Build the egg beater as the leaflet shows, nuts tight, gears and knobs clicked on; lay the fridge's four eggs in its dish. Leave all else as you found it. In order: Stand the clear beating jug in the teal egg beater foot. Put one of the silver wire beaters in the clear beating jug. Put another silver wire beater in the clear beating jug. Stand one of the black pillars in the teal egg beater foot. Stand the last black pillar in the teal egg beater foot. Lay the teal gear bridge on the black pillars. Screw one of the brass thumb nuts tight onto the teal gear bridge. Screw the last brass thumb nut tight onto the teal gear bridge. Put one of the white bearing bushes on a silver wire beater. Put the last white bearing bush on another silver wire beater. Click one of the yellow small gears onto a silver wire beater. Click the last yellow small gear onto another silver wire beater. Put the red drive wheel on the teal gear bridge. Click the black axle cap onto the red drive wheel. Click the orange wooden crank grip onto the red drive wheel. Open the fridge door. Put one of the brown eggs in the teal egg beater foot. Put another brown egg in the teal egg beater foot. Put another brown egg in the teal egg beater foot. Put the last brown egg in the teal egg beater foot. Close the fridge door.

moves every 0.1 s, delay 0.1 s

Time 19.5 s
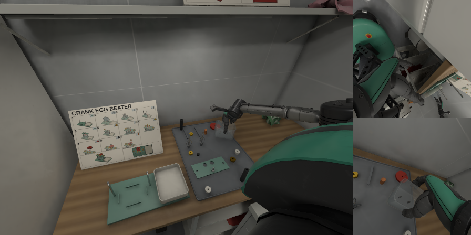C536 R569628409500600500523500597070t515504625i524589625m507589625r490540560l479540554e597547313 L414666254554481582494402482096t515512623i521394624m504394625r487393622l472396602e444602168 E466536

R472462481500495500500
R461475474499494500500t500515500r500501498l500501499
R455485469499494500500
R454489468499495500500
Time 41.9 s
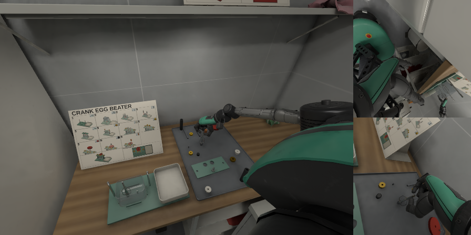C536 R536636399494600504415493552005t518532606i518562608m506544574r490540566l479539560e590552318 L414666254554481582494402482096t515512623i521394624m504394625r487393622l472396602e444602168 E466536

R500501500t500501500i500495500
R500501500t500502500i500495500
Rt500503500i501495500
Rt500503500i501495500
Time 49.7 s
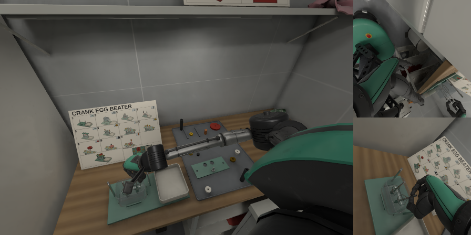C536 R459631329494600504415493552000t519536606i520552608m507545562r490543555l478542551e566565326 L414666254554481582494402482096t515512623i521394624m504394625r487393622l472396602e444602168 E466536

hold
hold
R499502498503500499500
R498504496505500498500
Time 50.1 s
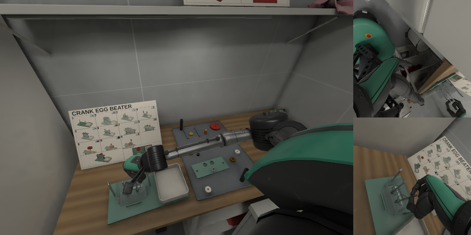C536 R459631329494600504415493552000t519536606i520552608m507545562r490543555l478542551e566566326 L414666254554481582494402482096t515512623i521394624m504394625r487393622l472396602e444602168 E466536

R497505494506500497500
R497505494506500497500t500503499i500496498
R498504496504500498500t500501499i500499499
R500503499t500499500i500501500
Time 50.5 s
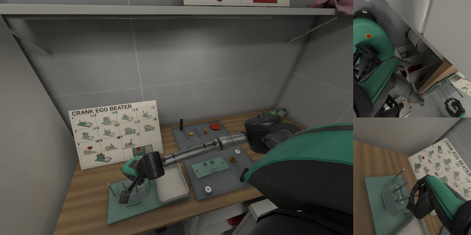C536 R458633327498599511415492551000t519536606i519552608m507545562r490543555l478542551e562568326 L414666254554481582494402482096t515512623i521394624m504394625r487393622l472396602e444602168 E466536

Rt500499500
Rt500498500i500502500
Rt500497500i500503500
Rt500494501i499507500m500499502r500499501l500499501
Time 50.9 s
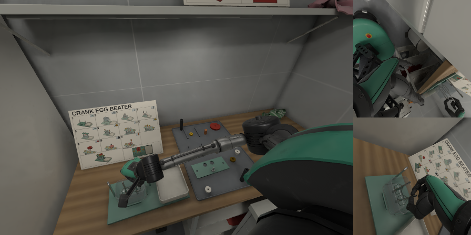C536 R458634327498599513415492551000t518534606i519554608m507545562r490543555l478542551e562569326 L414666254554481582494402482096t515512623i521394624m504394625r487393622l472396602e444602168 E466536

Rt500495500i499509500m500499506r500499502l500500503
Rt499499500m500498507r500499505l500499504
Rm500499507r500499504l501497504
Rt499501500m500500506r500498506l501498505
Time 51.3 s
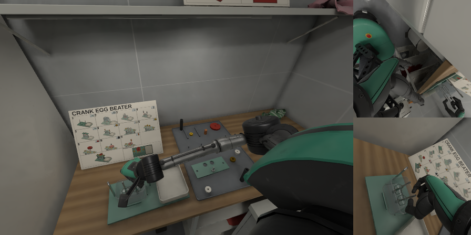C536 R458634327498599513415492551009t518529607i518563608m507543568r490542558l478542554e562569326 L414666254554481582494402482096t515512623i521394624m504394625r487393622l472396602e444602168 E466536

Rr500499505
Rr500499504
R500498500r500500502l500500502
R500491500
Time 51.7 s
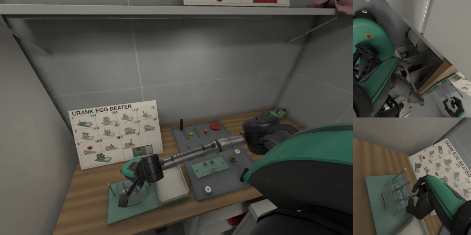C536 R458634327498599513415492551008t517530607i518564608m507543574r490540565l479539558e562569326 L414666254554481582494402482096t515512623i521394624m504394625r487393622l472396602e444602168 E466536

R500482500r500500501e500490505
R500474500
R500471500
R500473501
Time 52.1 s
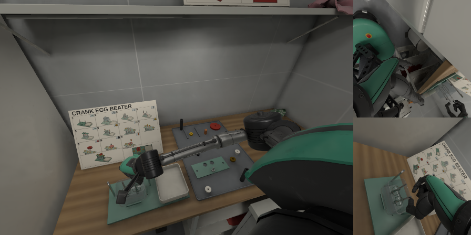C536 R458627327498599513415492551008t517530607i518564608m507543574r490540566l478539560e562565327 L414666254554481582494402482096t515512623i521394624m504394625r487393622l472396602e444602168 E466536

R500479500
R500488500
hold
hold
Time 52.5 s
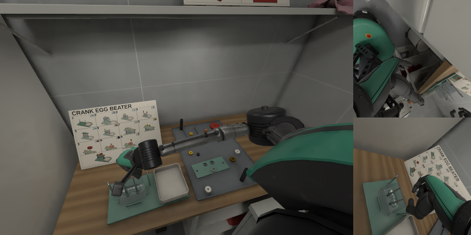C536 R458618327498599513415492551008t517530607i518564608m507543574r490540566l478539560e563562328 L414666254554481582494402482096t515512623i521394624m504394625r487393622l472396602e444602168 E466536

R500500500
Rt500499502i499501503m499500502
Rt501492510i499511512m499501514
Rt501476517i501527517m498517537
Rt500466514i503535512m498541546
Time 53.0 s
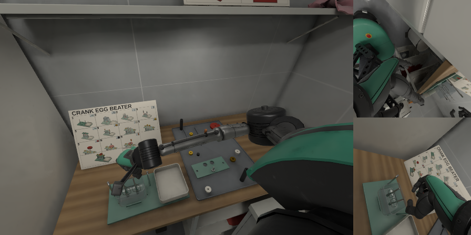C536 R458618327498599513415492551017t518525613i517572617m506543584r490540566l478539560e563562328 L414666254554481582494402482096t515512623i521394624m504394625r487393622l472396602e444602168 E466536

Rt498468506i505528503m501553534
Rt497481500i505514499m502543513
Rt498492499m502526502
hold
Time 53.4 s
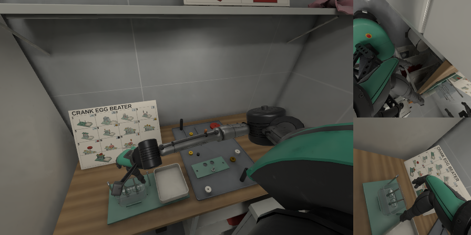C536 R458618327498599513415492551096t516489624i522605624m506598626r490540566l478539560e563562328 L414666254554481582494402482096t515512623i521394624m504394625r487393622l472396602e444602168 E466536

Rt500499500i501501500
R500499500t500503501i501495501m500498499
R503493501499499499500t499509501i500487501m500492499
R506486501498497499500t499513501i500485501m500489500
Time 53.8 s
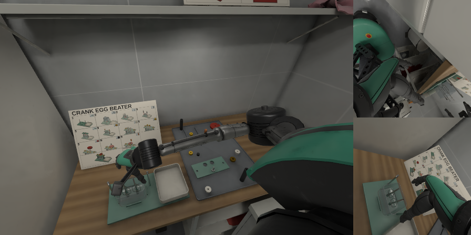C536 R458618327498599513415492551096t516489623i524605625m506605626r490540566l478539560e563562328 L414666254554481582494402482096t515512623i521394624m504394625r487393622l472396602e444602168 E466536

R514487502496492499500t500512500i500488500m500487500
R521493504494487499500t500510500i500488500m500487500
R525497505492486498500t500511500i500488500m500488500
R524497504492487499500t500513500i500488500m500488500
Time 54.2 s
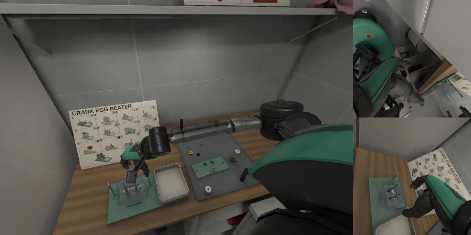C536 R465614328499600506408497540065t515505625i524584625m506588625r490540566l478539560e570557328 L414666254554481582494402482096t515512623i521394624m504394625r487393622l472396602e444602168 E466536

R515497503495491499500t500511500i500488500m500488500
Rt500510500i500495500m500488500
Rt500509500i500495500m500495500
Rt500503500m500495500
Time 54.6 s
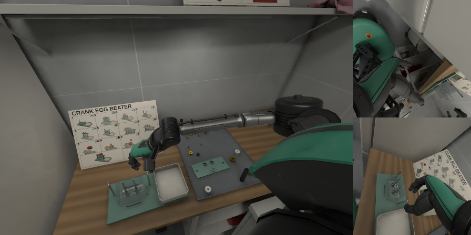C536 R470613329500600500405500530038t515519625i524572625m506573625r490540566l478539560e577553326 L414666254554481582494402482096t515512623i521394624m504394625r487393622l472396602e444602168 E466536

Rt500504500
Rt500503499i500498499
Rt500501500i500499500e502508497
Rt500501500e503519493
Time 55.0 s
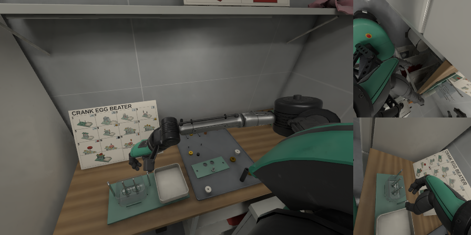C536 R470613329500600500405500530030t515524624i524569625m506570625r490540566l478539560e577553326 L414666254554481582494402482096t515512623i521394624m504394625r487393622l472396602e444602168 E466536

Re503523491
Re502524490
Re501525489
Re500527488
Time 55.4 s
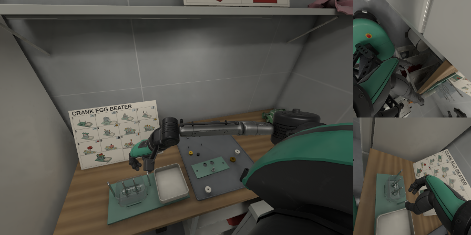C536 R470613329500600500405500530030t515524624i524569625m506569625r490540566l478539560e578561323 L414666254554481582494402482096t515512623i521394624m504394625r487393622l472396602e444602168 E466536

Re499528486
Re497530484
Re495531482
Re493533479
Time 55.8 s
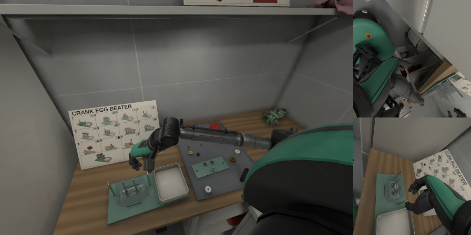C536 R470613329500600500405500530030t515524624i524569625m506569625r490540566l478539560e577573317 L414666254554481582494402482096t515512623i521394624m504394625r487393622l472396602e444602168 E466536

Re490534476
Re487534474
Re483535472
Re480534469
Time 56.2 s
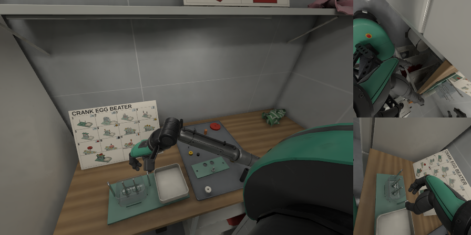C536 R470613329500600500405500530030t515524624i524569625m506569625r490540566l478539560e573587307 L414666254554481582494402482096t515512623i521394624m504394625r487393622l472396602e444602168 E466536

Re476532467
Re473529465
Re477521473
hold
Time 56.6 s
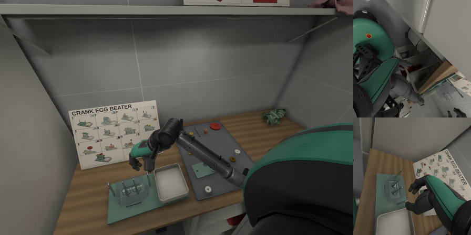C536 R470613329500600500405500530030t515524624i524569625m506569625r490540566l478539560e564600294 L414666254554481582494402482096t515512623i521394624m504394625r487393622l472396602e444602168 E466536

R500500500
hold
hold
R507493501500499500500
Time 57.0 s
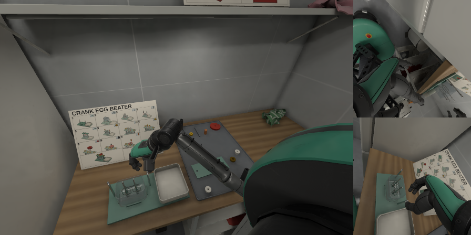C536 R470614329500600500405500530030t515524624i524569625m506569625r490540566l478539560e561602291 L414666254554481582494402482096t515512623i521394624m504394625r487393622l472396602e444602168 E466536

R516489502500496500500
R532494504500493500500
R546503506500490500500e537492488
R553507506500489500500
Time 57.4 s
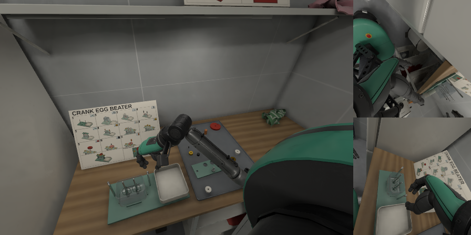C536 R477611330500600500403500525030t515524624i524569625m506569625r490540566l478539560e567601291 L415666254554481582494402482096t515512623i521394624m504394625r487393622l472396602e445602168 E466536

R553508506499488500500
R552508506499488500500
R552508507500489500500e528487482
R552508507500489499500e524489481
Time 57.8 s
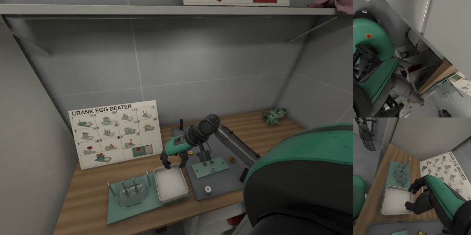C536 R498614333499600500400499509030t515524624i524569625m506569625r490540566l478539560e583595284 L414666254554481582494402482096t515512623i521394624m504394625r487393622l472396602e444602168 E466536

R552509507500488499500e520489484
R552509507499488499500e517489487
R553509507499489499500e515490489
R553508507499489499500e513491491
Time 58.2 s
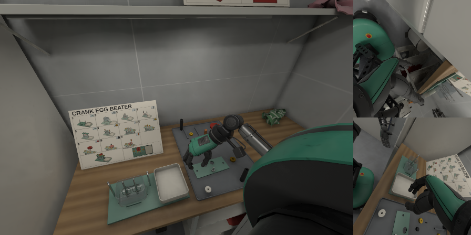C536 R523618336499600500400499491030t515524624i524569625m506569625r490540566l478539560e592591276 L414666254554481582494402482096t515512623i521394624m504394625r487393622l472396602e444602168 E466536

R553509507499488499500
R552509507500488499500
R552509507500489499500
R553508507499489499500
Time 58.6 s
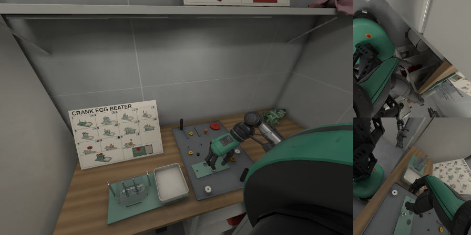C536 R544621339499600501403499474030t515524624i524569625m506569625r490540566l478539560e597587273 L414666254554481582494402482096t515512623i521394624m504394625r487393622l472396602e444602168 E466536

R553508506499488499500e514482505
R550509506499489499500e517477507
R546508506500490499500e517475508
R538506505500492499500e514478508
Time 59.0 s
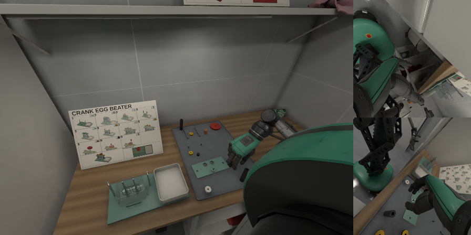C536 R566625342499600500409499459030t515524624i524569625m506569625r490540566l478539560e603580274 L414666254554481582494402482096t515512623i521394624m504394625r487393622l472396602e444602168 E466536

R528504504500494499500e509484507
R515502502500496500500
hold
R500500500
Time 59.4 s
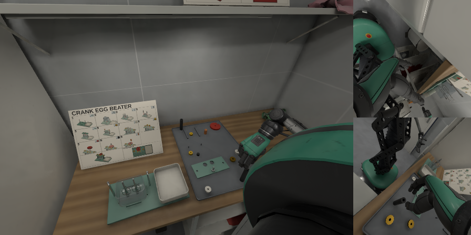C536 R576626343499600500412500453030t515524624i524569625m506569625r490540566l478539560e607573277 L414666254554481582494402482096t515512623i521394624m504394625r487393622l472396602e444602168 E466536

hold
hold
R502507500
R504514500
R504520500
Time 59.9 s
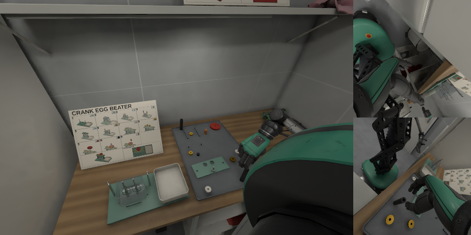C536 R576627343499600500412500452030t515524624i524569625m506569625r490540566l478539560e607574277 L414666254554481582494402482096t515512623i521394624m504394625r487393622l472396602e444602168 E466536

R503521500
R502521499
R501518500t500503500i500497500m500497500
R500512500t500505500i500495500m500495500
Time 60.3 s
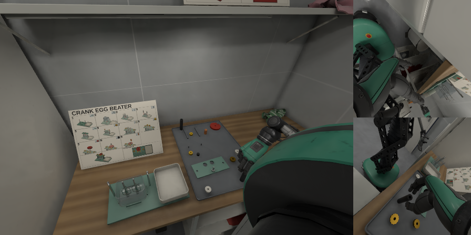C536 R577636343499600500412499452030t515524624i524569625m506569625r490540566l478539560e605575277 L414666254554481582494402482096t515512623i521394624m504394625r487393622l472396602e444602168 E466536

R500506500t500505500i500495500m500495500
Rt500505500i500495500m500495500
R500501500t500504500i500495500m500495500
Rt500504500i500494500m500495500
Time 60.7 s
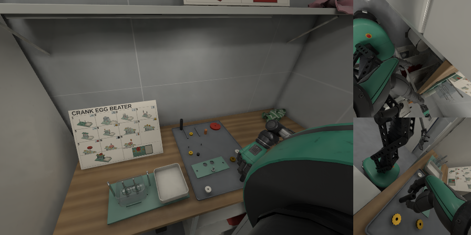C536 R577639343499600500412500452018t515530624i524563626m506564625r490540566l478539560e605576278 L414666254554481582494402482096t515512623i521394624m504394625r487393622l472396602e444602168 E466536

Rt500505500i500494500m500495500
Rt500501500i500499500m500499500
Rt500508497i499497498m500497498r500500499l501500499
R499498500t501515495i499495497m500494497r500500497l501500497
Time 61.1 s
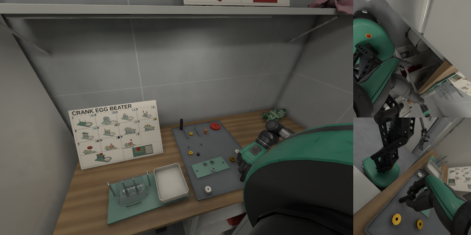C536 R577639343499600500412500452013t515531625i524559626m506560626r490540566l478539560e605576278 L414666254554481582494402482096t515512623i521394624m504394625r487393622l472396602e444602168 E466536

R495489500500501500500t502518494i498492497m500492496
R487479499500503500500r500500497l501500497
R470478496500508499500i498491497m499491496r500500497l501500498
R454482494500512500500l501500498
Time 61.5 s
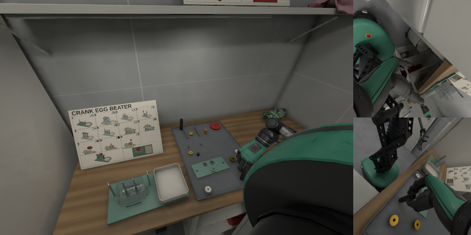C536 R576637343499600500412500453011t516534624i524559625m507560625r490540563l479539557e605576276 L414666253554481582494402482096t515512623i521394624m504394625r487393622l472396602e444602168 E466536

R446484493500514500500r500500497l500500498e496507491
R444485493500514500500e496507494
R444485494500514501500t501516494i499492497r500501497l500500498e495507497
R444485494500514501500
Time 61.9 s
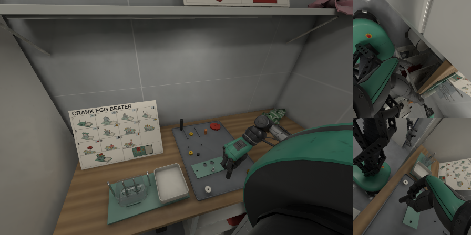C536 R558629341501600500405501468010t516534624i524559625m506559625r490540560l479539554e604579273 L414666254554481582494402482096t515512623i521394624m504394625r487393622l472396602e444602168 E466536

R444484494500514501500m500492497r500501498l500501498
R444485493500514501500
R444485493500515501500
R444485494501515501500t500516495m500492496r499501499l500501499
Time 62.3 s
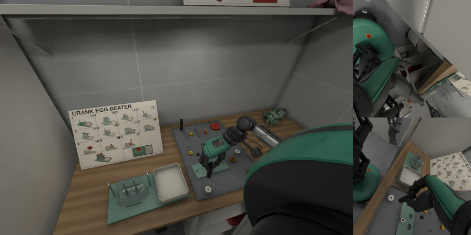C536 R532622337501600500400501490010t516534624i524558625m506560625r490541557l479540552e601582275 L414666254554481582494402482096t515512623i521394624m504394625r487393622l472396602e444602168 E466536

R444484494501514501500
R444484494500514501500
R444485494500514501500r500502499
R444485494501514501500e470514529
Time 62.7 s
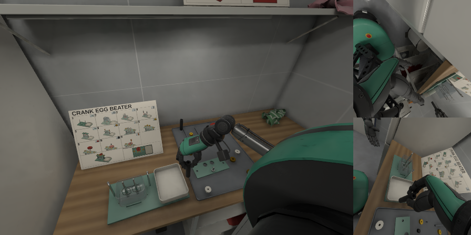C536 R511617335500600500400500508010t515534624i524558625m506560625r490541556l478541551e596584284 L414666254554481582494402482096t515512623i521394624m504394625r487393622l472396602e444602168 E466536

R444485494501514500500e462518528
R444484494500514500500e453520527
R444484494500514501500e447519524
R444485494500515501500e443518520
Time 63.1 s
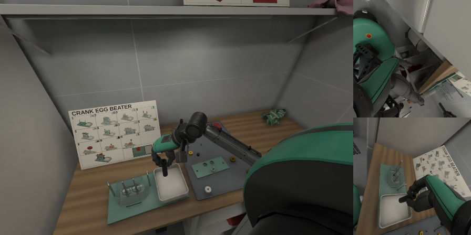C536 R488611332501600500404501528010t515534624i524558625m506560625r490543556l478541551e581591296 L414666254554481582494402482096t515512623i521394624m504394625r487393622l472396602e444602168 E466536

R444485494501515501500e439514517
R445484493501514500500e437509513
R445484493501513500500
R445484493500514501500
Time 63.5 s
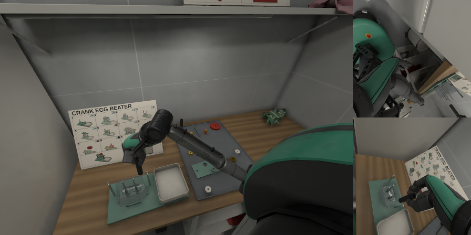C536 R465604329500600500412500547010t515534624i524558625m506560625r490543556l478541551e556597303 L414666254554481582494402482096t515512623i521394624m504394625r487393622l472396602e444602168 E466536

R446486494500514501500
R449490494500513500500e448488506
R463506495501511500500e470489506
R478522497501509501500e490498500
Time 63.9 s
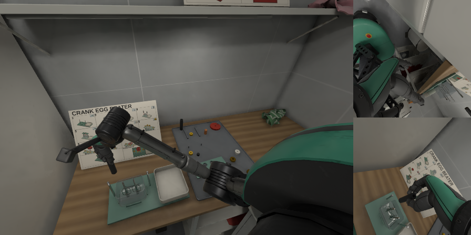C536 R442598327500600500423500564010t515534624i524558625m506560625r490543556l478541551e531594305 L414666254554481582494402482096t515512623i521394624m504394625r487393622l472396602e444602168 E466536

R492528499500506501500
R499523500500504501500
R501512500
R501504500
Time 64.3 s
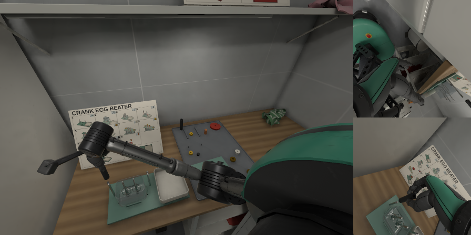C536 R434606325500600500431500572010t515534624i524558625m506560625r490543556l478541551e529594304 L414666254554481582494402482096t515512623i521394624m504394625r487393622l472396602e444602168 E466536

hold
hold
hold
R500502497
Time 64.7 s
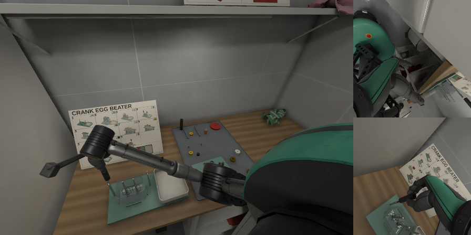C536 R434608325500600500431500573010t515534624i524558625m506560625r490543556l478541551e529595304 L414666254554481582494402482096t515512623i521394624m504394625r487393622l472396602e444602168 E466536

R500504493
R500504492
R501503495
R500503499
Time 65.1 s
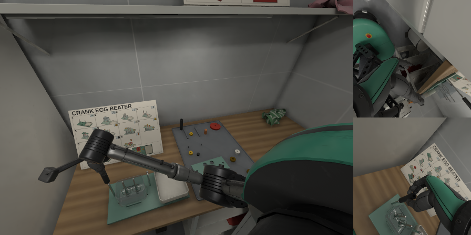C536 R434609323500600500431500573010t515534624i524558625m506560625r490543556l478541551e529596303 L414666254554481582494402482096t515512623i521394624m504394625r487393622l472396602e444602168 E466536

R500504501
R500505501
R501504501
hold
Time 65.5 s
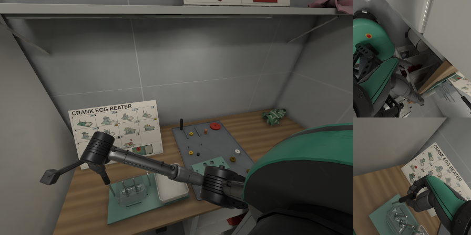C536 R434611323500600500431500573010t515534624i524558625m506560625r490543556l478541551e530596303 L414666254554481582494402482096t515512623i521394624m504394625r487393622l472396602e444602168 E466536

R500501500
hold
R500500500
R500500500
R500505499500500499500
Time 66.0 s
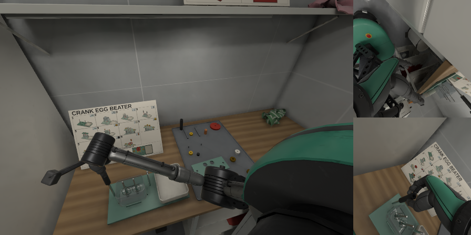C536 R434612323500600500431500573010t515534624i524558625m506560625r490543556l478541551e530596302 L414666254554481582494402482096t515512623i521394624m504394625r487393622l472396602e444602168 E466536

R500512499501500499500
R499522499
R500531499
R500537499
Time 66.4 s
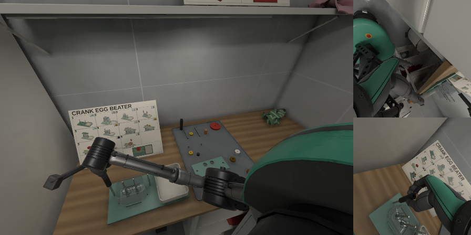C536 R434616323501600501431500573010t515534624i524558625m506560625r490543556l478541551e531597301 L414666254554481582494402482096t515512623i521394624m504394625r487393622l472396602e444602168 E466536

R501539500
R501536500500500500500
R500530500
R500518500
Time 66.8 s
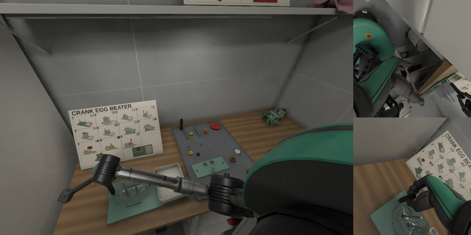C536 R434630323501600501431500573010t515534624i524558625m506560625r490543556l478541551e535600298 L414666254554481582494402482096t515512623i521394624m504394625r487393622l472396602e444602168 E466536

R500507500t501512496i498494498m500493497
R500502500t500504499i499498499m500498499
Rt500499500i500501500m500501500
Rt500499500
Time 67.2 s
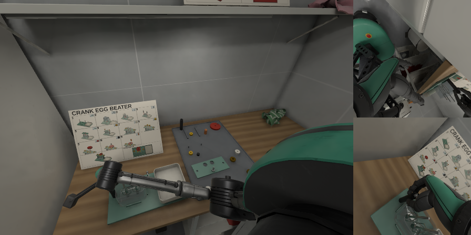C536 R434637323501600501431500573012t515533624i524559625m506560625r490543556l478541551e535601297 L414666254554481582494402482096t515512623i521394624m504394625r487393622l472396602e444602168 E466536

Rt500499500i500502500m500502500
Rt500498500i500503500m500503500
Rt500496500i500506500m500505500r500499501l500499501
Rt500496500r500499502l501498503
Rr500498506l501498505
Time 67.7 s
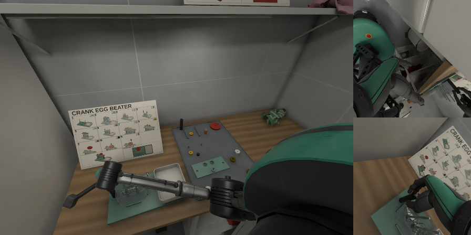C536 R434637323501600501431500573020t515529624i524564625m506565625r490542556l478541552e535601297 L414666254554481582494402482096t515512623i521394624m504394625r487393622l472396602e444602168 E466536

Rr500499504
Rr500497504
Rr500498503l500500502
Rr500499503
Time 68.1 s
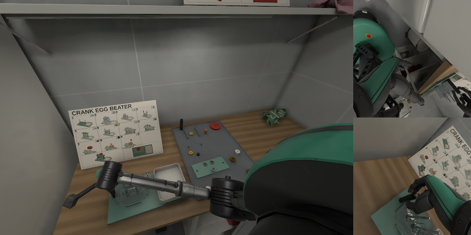C536 R434637323501600501431500573024t515527624i524566625m506566625r490540562l479539556e535601297 L414666254554481582494402482096t515512623i521394624m504394625r487393622l472396602e444602168 E466536

Rl500500502
Rr500500502
R500497500r500501502l501500502
R500487500
R500476500e497495507
